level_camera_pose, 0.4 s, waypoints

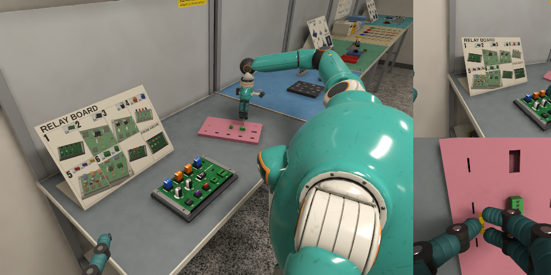R 176 594 1093, 0 100 -4, -31 -4 -95, 1, tips 0 -9 145, 12 8 146, -12 8 146. L -219 337 202, -37 7 93, 92 -6 38, 126, tips 0 75 145, 12 -74 147, -12 -74 147. Base. Camera 664, 0 55 84, 100 1 0
R544649523500600496469496405001t500500500i500500500m500500500 L445584301463507593592494538126t500500500i500500500m500500500 B500500500

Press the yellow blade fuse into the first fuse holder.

R534642503499600497440497420000t500507497i500494498m500495498
